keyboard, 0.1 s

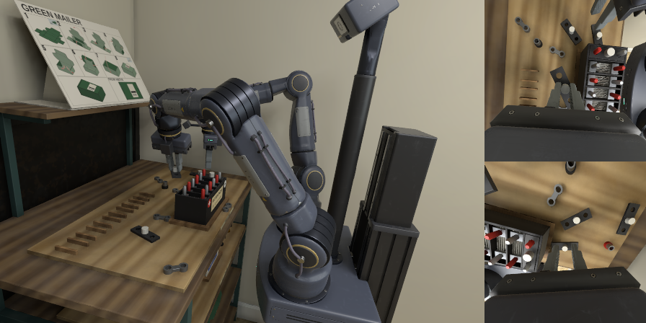R -98 323 1007, 0 100 0, -14 0 99, 24. L -190 295 863, 7 94 34, 98 0 -21, 17. Base. Camera 449, 3 29 96, 100 -10 0

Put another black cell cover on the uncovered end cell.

R> a7 f10 w26 e10 z12 L> d10 r10 s13 q10 x7
